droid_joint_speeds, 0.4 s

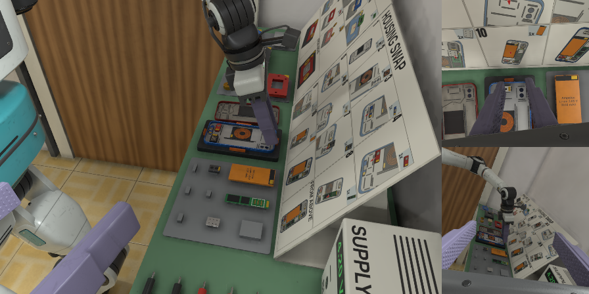R joints 15 49 19 115 -52 76 -59, 402 -205 303, 24 97 -7, 93 -21 29, 128. L joints 98 47 -102 102 -103 73 64, 548 235 50, 33 3 -94, 10 -99 0, 34. Torso joints 280. Camera 564 -354 533, -15 73 -67, 98 20 0

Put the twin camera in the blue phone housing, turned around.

[0.01, 0.01, 0.00, 0.00, 0.00, 0.00, 0.01, 0.00, 0.11, -0.21, -0.05, 0.09, 0.01, 0.30, 0.96, 0.74, -0.003]
